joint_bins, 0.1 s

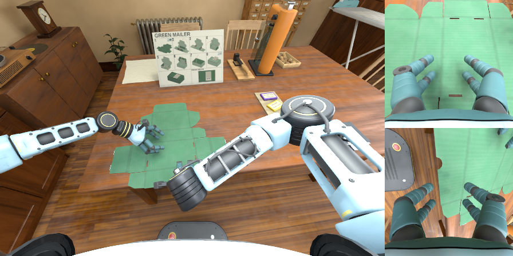R joints 83 10 -109 128 51 -89 117, 301 23 43, 40 5 -91, 91 11 41, 55, tips 19 -36 131, 19 35 131, -19 36 131, -19 -36 131. L joints 71 62 -96 100 121 -42 21, 465 148 29, 9 -70 -71, -99 -13 0, 54, tips 19 35 131, 19 -35 131, -19 -35 131, -19 36 130. Torso joints 625. Base. Head 0 52. Camera 126 1 558, 62 0 -78, 0 -100 0

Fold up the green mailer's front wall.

125 128 124 125 124 131 128 126 128 128 128 128 128 128 128 128 128 128 128 128 128 128 128 128 128 128 128 125 128 128 128 128 128 128 128 128 128 128 128 128 128 128 128 128 128 128
